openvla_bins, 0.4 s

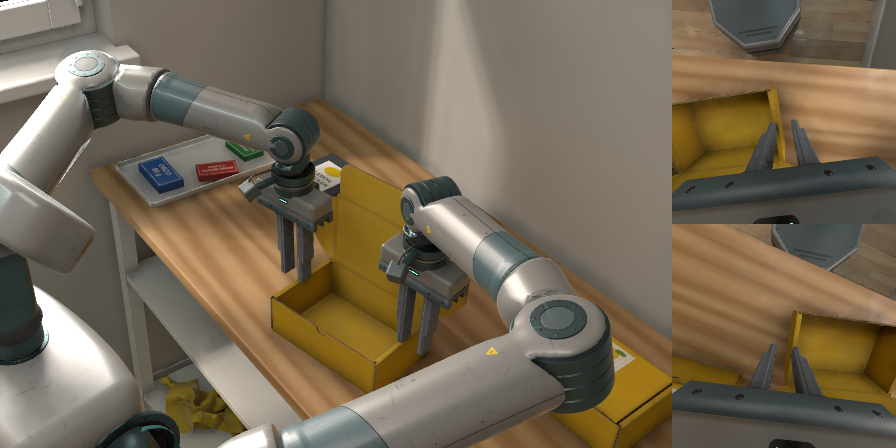R 121 178 1371, -4 79 61, -74 -43 51, 28. L -68 76 1502, 0 82 58, -74 -39 54, 28. Base. Camera 1034, 3 -81 -59

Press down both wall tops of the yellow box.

149 113 82 127 128 128 56 106 93 123 129 108 114 90 128 128 128
